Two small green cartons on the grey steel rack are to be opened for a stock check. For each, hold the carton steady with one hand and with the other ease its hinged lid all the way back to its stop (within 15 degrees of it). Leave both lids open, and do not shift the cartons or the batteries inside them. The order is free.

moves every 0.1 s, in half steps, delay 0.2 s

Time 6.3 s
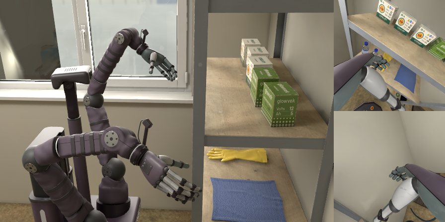C525 R513653471587547513517497401114t515476637i521609641m504609641r487610636l472611618e381668522 L490631643528555422421467448114t515524637i521391641m504391641r487390636l472389618e403671664

R500446498e500448500 L502446498e502446500
R500448498e500448500 L502448500e500448500
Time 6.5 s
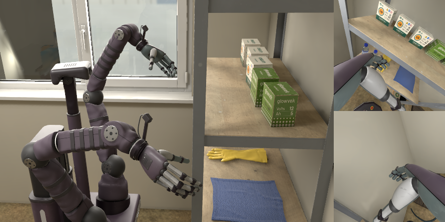C525 R513648471587547513517497401114t515476637i521609641m504609641r487610636l472611618e381663522 L490627643528555422421467448114t515524637i521391641m504391641r487390636l472389618e404667664

R500448498e500448500 L502448500e500448500
R500450500e500448500 L500450500e498448500
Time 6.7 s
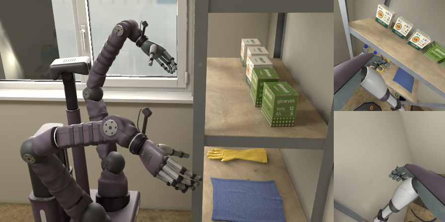C525 R513644471587547513517497401114t515476637i521609641m504609641r487610636l472611618e381659522 L490622643528555422421467448114t515524637i521391641m504391641r487390636l472389618e404662664

R500446500e500448500 L500446500e500448500
R502448500e500448500 L500448500e498448500
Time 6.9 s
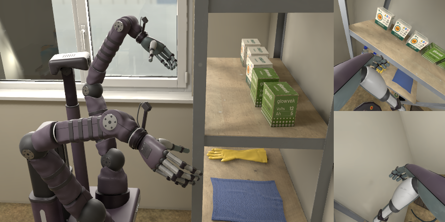C525 R513639471587547513517497401114t515476637i521609641m504609641r487610636l472611618e381654522 L490617643528555422421467448114t515524637i521391641m504391641r487390636l472389618e404657664

R502448500e500448500 L500446498e500448500
R502450500e500448500 L500450498e498450500
